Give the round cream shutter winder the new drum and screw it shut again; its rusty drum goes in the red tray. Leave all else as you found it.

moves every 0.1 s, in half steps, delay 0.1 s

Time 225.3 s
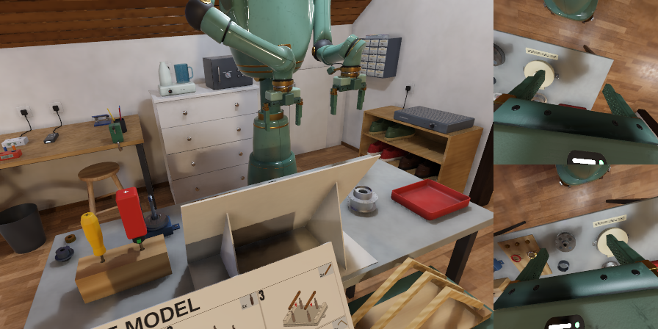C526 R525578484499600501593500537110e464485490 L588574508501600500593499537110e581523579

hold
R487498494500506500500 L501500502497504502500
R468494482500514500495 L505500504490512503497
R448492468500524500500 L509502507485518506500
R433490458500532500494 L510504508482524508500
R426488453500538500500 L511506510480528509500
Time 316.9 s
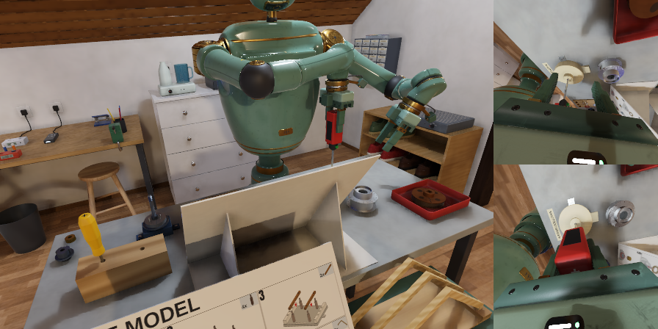C526 R565578470500600500537500407042e503528433 L603592463454588507485500401065e641558528

hold
R500508500
hold
R501508502
hold
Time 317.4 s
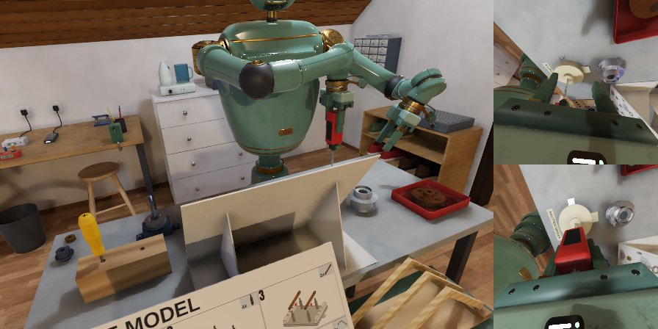C526 R565578470500600500537500407042e503528433 L603592463454588507485500401065e641558528

R498510501
hold
R500508500
hold
hold
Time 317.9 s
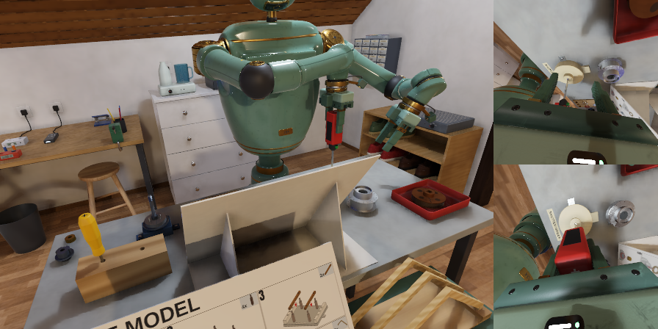C526 R565579470500600500537500407042e503528433 L603592463454588507485500401065e641558528

hold
hold
R498508501
hold
hold
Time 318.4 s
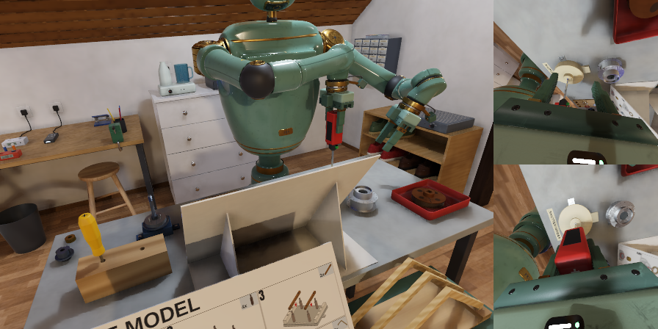C526 R565579470500600499538499408042e503528433 L603592463454588507485500401065e641558528

hold
hold
hold
hold
hold
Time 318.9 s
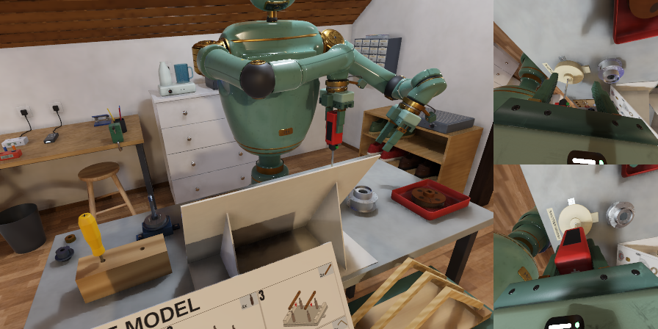C526 R565579470500600499539499408042e503528433 L603592463454588507485500401065e641558528

hold
R500504500503502501500
R500502500503500501500
hold
R498500501
R498498501500500500500
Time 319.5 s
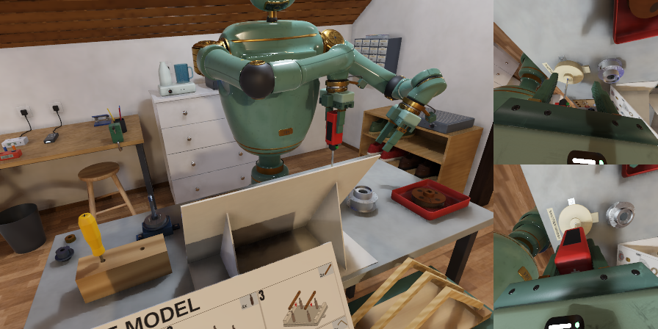C526 R565579470500600500540500408042e503528433 L603592463454588507485500401065e641558528

R498480501
R495460499
R479448489
R460452475
R439452459
R426452449
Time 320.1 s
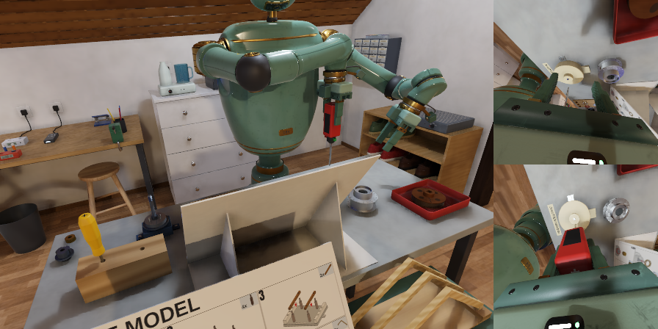C526 R560569466500600500540500408042e495520429 L603592463453588507485500401065e641558528

R419460446e409480468
R415472443
R412484441
R411492439
R409496440
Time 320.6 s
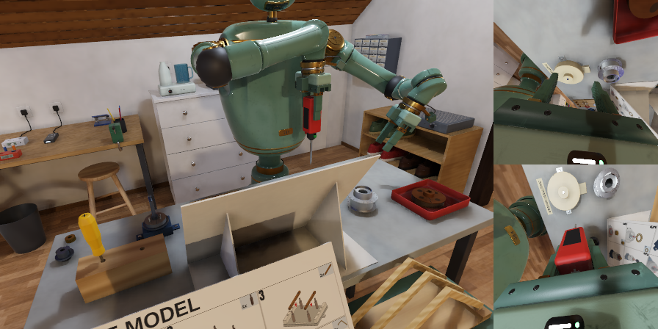C526 R538562451501600500540500408042e469516423 L603592463453588507485500401065e641558528

R409498440501502502500
R408498438
R408500438e393500519
R408498438
R408498438498502501500
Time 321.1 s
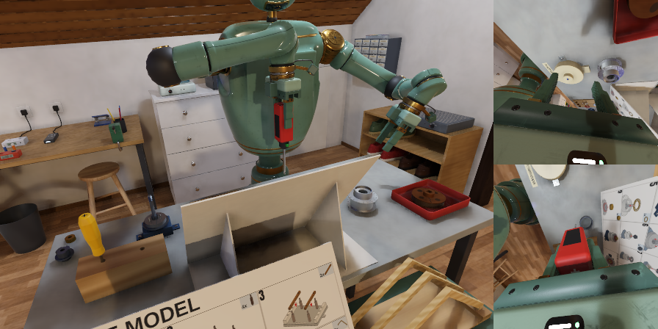C526 R515562436500600501539501408042e440516426 L603592463453588507485500401065e641559528

R411498439
R409498440
R408498438
R410498437501502502500
R410498437
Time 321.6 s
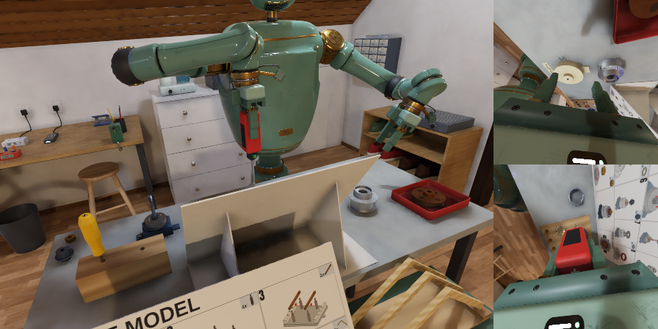C526 R494562421501600500538500408042e422514435 L603592463454588507485500401065e641559528

R410498437
R408498438
R408498438
R408498438498502501500
R410498437
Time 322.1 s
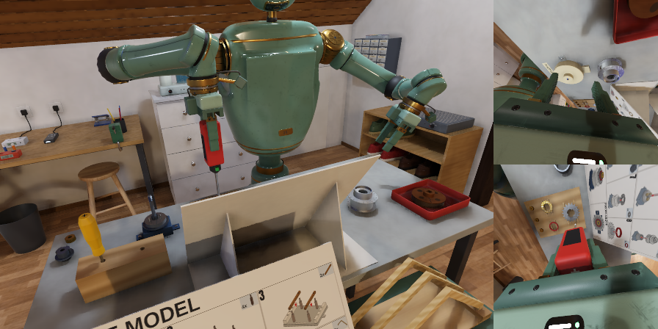C526 R470561405501600501537501407042e410514445 L603592463454588507485500401065e641559528

R410498437
R408498438
R406498439
R408498438499502503500
R411500439
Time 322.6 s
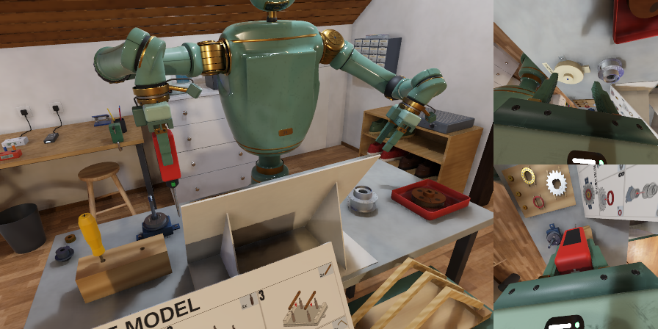C526 R444562388501600501537501407042e406514448 L603592463454588507485500401065e641559528

R418504444
R438516458
R461528474
R481530488
R494524497500500500500
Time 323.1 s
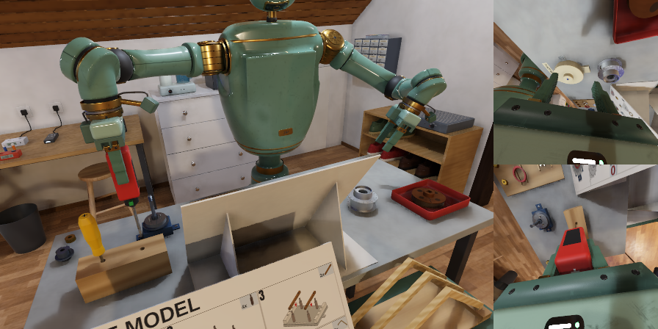C526 R428566377500600501536501407042e409515446 L603592463454588507485500401065e641559528

R498512501
hold
hold
R501498502
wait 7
R501498502
R501504502
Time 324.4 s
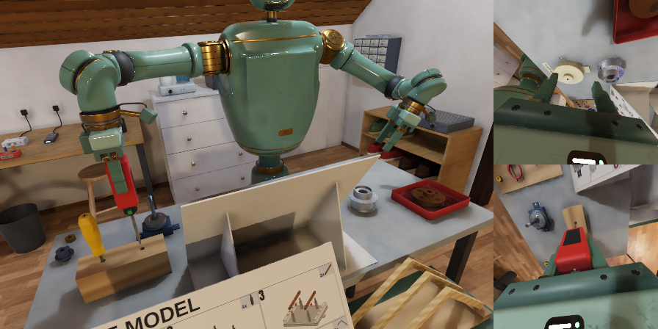C526 R428569376500600501536501407042e409516446 L603592463454588507485500401065e641559528

R499508503
R499508503
R501506502
R501506502
R501508502
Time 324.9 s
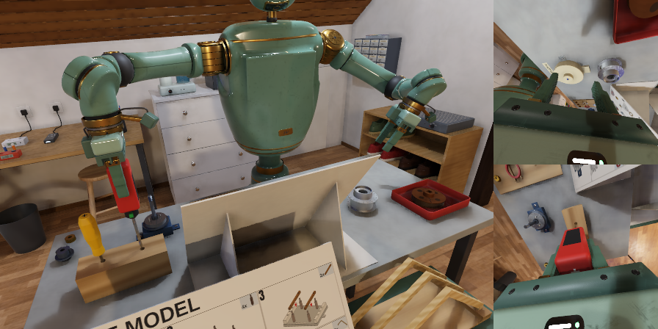C526 R428572377500600501536501407042e409517446 L603592463454588507485500401065e641559528

R498508501
R498508501
R501508502
R501508502
R501508502
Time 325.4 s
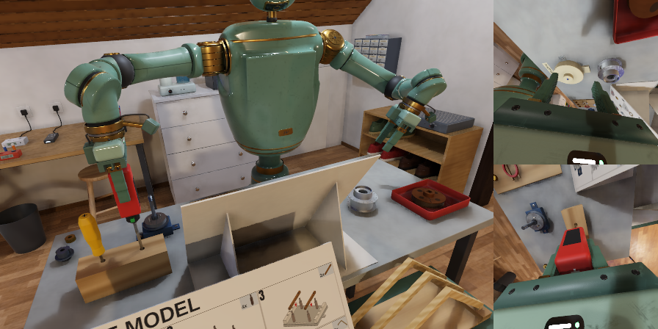C526 R428575376500600501536501407042e409518446 L603592463454588507485500401065e641559528

R501508502
R501508502
R498506501
R498506501
R501508502
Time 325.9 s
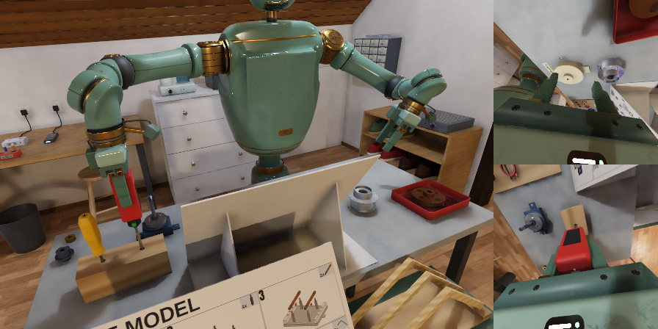C526 R428577376500600501536501407042e409519446 L603592463454588507485500401065e641559528

R501508502
R501508502
R500508500
R501508502
R501508502
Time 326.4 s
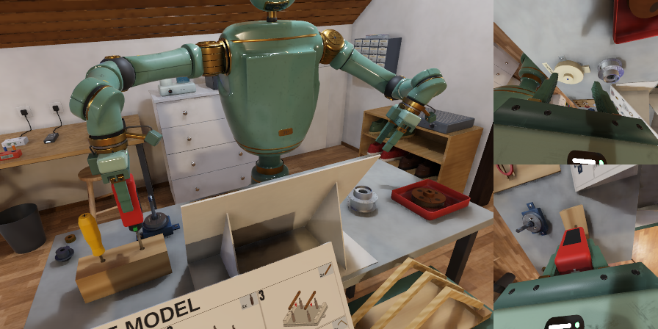C526 R428581376500600501536501407042e409520446 L603592463454588507485500401065e641559528

R499508503
R498508501
R498506501
R501506502
R501508502
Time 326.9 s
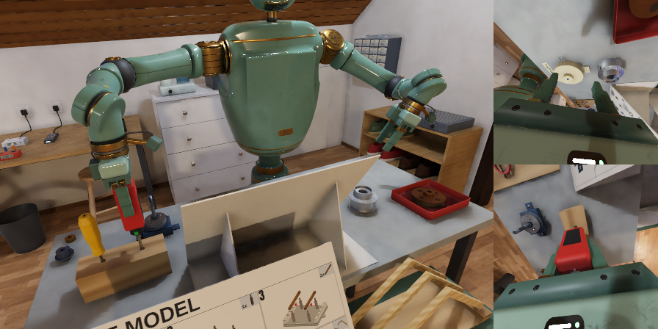C526 R428584377500600501536501407042e409521446 L603592463454588507485500401065e641559528

R501508502
R500508500
R500508500
R501508502
R501508502
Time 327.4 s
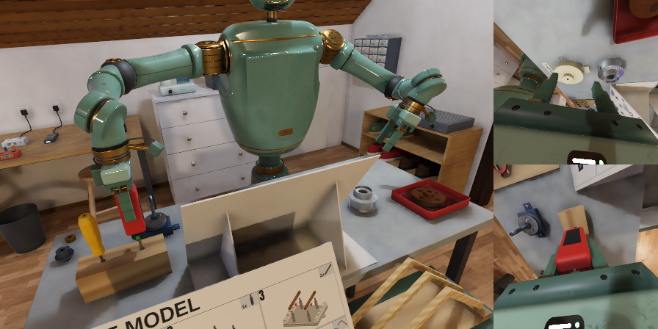C526 R428587376500600501536501407042e409522445 L603592463454588507485500401065e641559528

R499508503
R498506501
R500504500
hold
hold
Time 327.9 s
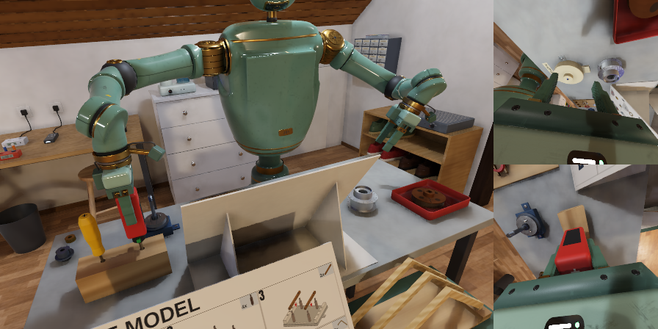C526 R428588376500600501536501407042e409522445 L603592463454588507485500401065e641558528

hold
R500498500
hold
hold
hold
R500496500500500500500
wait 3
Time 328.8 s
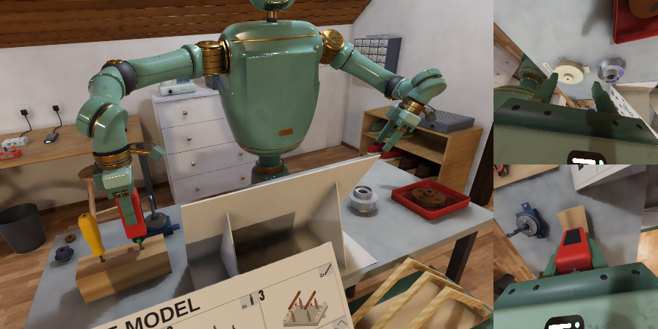C526 R428588376500600501536501407042e410522445 L603592463454588507485500401065e641559528

R499498503500500500528
hold
hold
hold
hold
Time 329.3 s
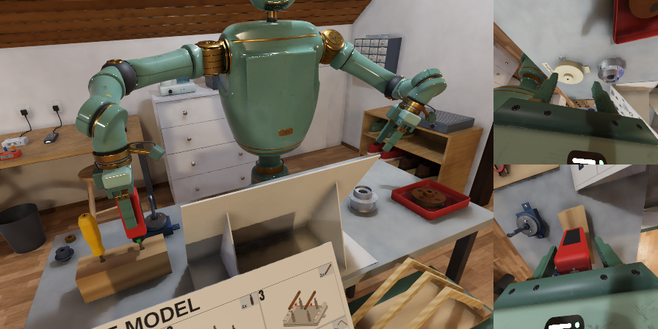C526 R428588376500600501536501407070e410522445 L603592463454588507485500401065e641558528

R501484502
R501458502
R499432503
R499416503
R498416501
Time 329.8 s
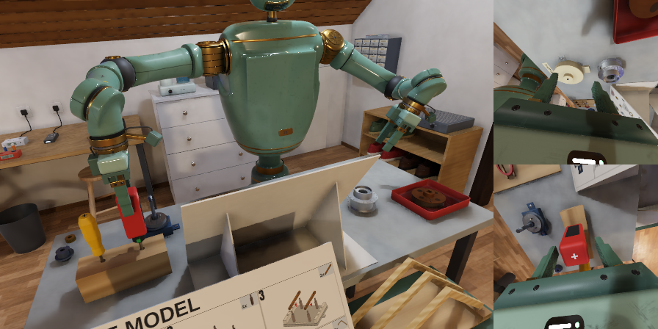C526 R428578377500600501536501407070e409520446 L603592463454588507485500401065e641559528

R500422500
R500436500
R501454502
R499476503
R498490501
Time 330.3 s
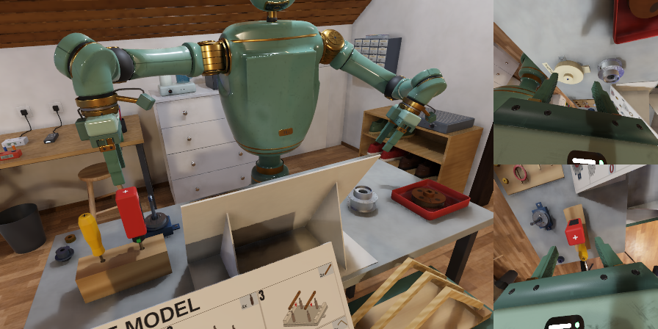C526 R428562377500600501536501407070e409514446 L603592463454588507485500401065e641559528

R500498500
hold
hold
hold
hold
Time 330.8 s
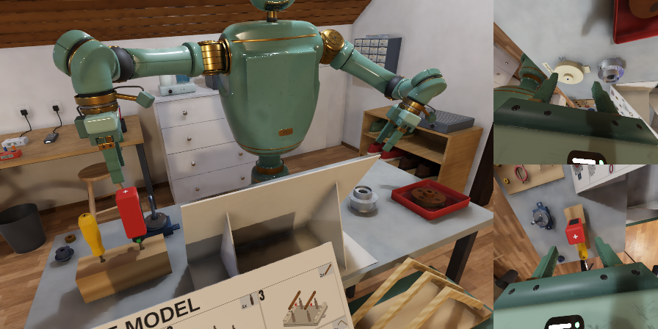C526 R428561377500600501536501407070e409514445 L603592463454588507485500401065e641559528

hold
hold
hold
hold
hold
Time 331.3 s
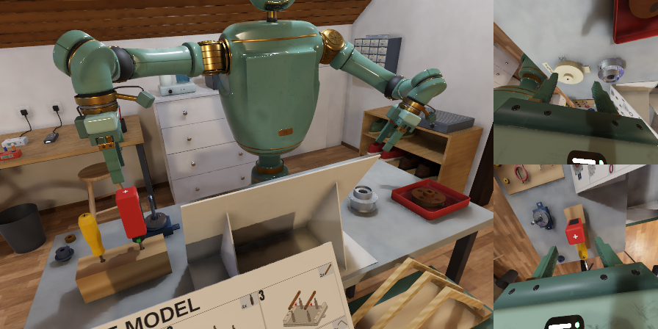C526 R428561377500600501536501407070e409514445 L603592463454588507485500401065e641559528

done
